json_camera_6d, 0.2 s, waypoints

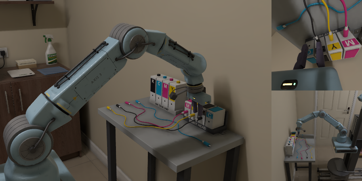R 248 81 1114, 14 92 37, -41 -29 87, 24. Camera 525, 0 -95 -32
{"arm": {"position": [0.248, 0.081, 1.114], "rotation": [-0.902, 0.271, -0.336, -0.408, -0.285, 0.867], "gripper": 0.024}}

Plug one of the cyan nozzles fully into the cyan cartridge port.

{"arm": {"position": [0.247, 0.080, 1.101], "rotation": [-0.954, 0.224, -0.197, -0.260, -0.301, 0.917], "gripper": 0.024}}
